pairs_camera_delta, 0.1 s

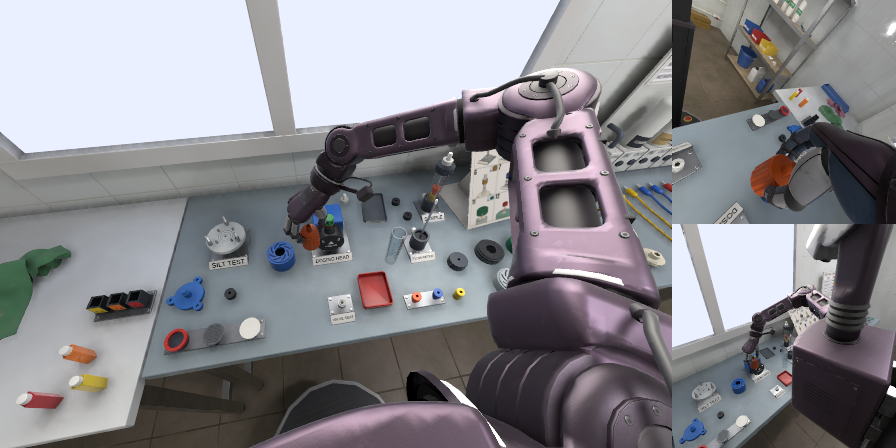R -57 19 541, 1 61 79, -88 38 -28, 33, tips 13 16 104, 20 61 105, 5 62 105, -9 36 47, -18 35 42. Base. Head -18 52. Camera 619, 0 -61 -79

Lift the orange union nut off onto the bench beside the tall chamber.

position x=-16 y=+40 z=+4 rotation rx=+0.0 ry=+8.2 rz=+11.4 grip=-15 thumb thumb_x=+2 thumb_y=+17 thumb_z=-3 index index_x=-1 index_y=-8 index_z=-2 middle middle_x=+0 middle_y=-8 middle_z=-3 ring ring_x=+0 ring_y=+0 ring_z=+0 little little_x=+0 little_y=+0 little_z=+0 | base forward=+0 left=+0 turn_left=+0.0 | head pan=+0.1 tilt=-0.1
